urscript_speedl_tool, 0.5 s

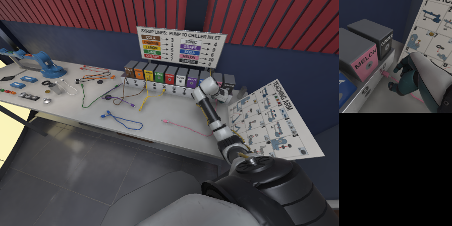R 319 505 564, 5 88 47, 100 -1 -9, 16, tips 15 25 124, 15 69 125, 6 43 73, -10 41 65, -21 39 59. Base. Head -25 48. Camera 600, 1 76 64, 100 -1 0

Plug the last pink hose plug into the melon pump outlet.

speedl(in_tool([-0.075, -0.215, -0.054, 0.58, -0.06, -0.85]), a=5)
rq_move(213)
set_thumb([0.000, 0.000, 0.000])
set_index([0.000, 0.000, 0.000])
set_middle([0.000, 0.000, 0.000])
set_ring([0.000, 0.000, 0.000])
set_little([0.000, 0.000, 0.000])
set_base([0.000, 0.000, 0.000])
set_head([0.00, 0.00])
